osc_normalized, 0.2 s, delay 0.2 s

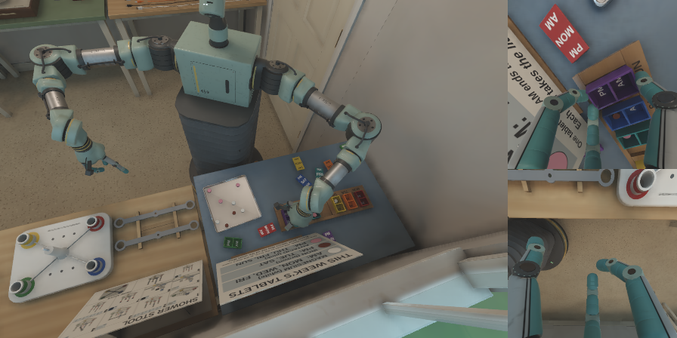R 443 -366 99, 0 0 -100, 1 -100 0, 62, tips 0 -85 146, 13 8 147, -14 8 147. L 473 417 44, 8 -5 -100, -88 -47 -5, 54, tips 0 75 147, 13 -6 147, -13 -6 147. Base. Camera 759 252 959, -47 -4 -88, -22 97 7

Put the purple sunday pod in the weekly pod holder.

[0.000, 0.000, 0.000, 0.000, 0.000, 0.000, 0.14, 0.000, 0.000, 0.000, 0.000, 0.000, 0.000, 0.000, 0.000, 0.000, 0.000, 0.000, 0.000, 0.005, 0.008, 0.000, 0.45, 0.000, 0.000, 0.000, 0.000, 0.000, 0.000, 0.000, 0.000, 0.000, 0.000, 0.000, 0.000]
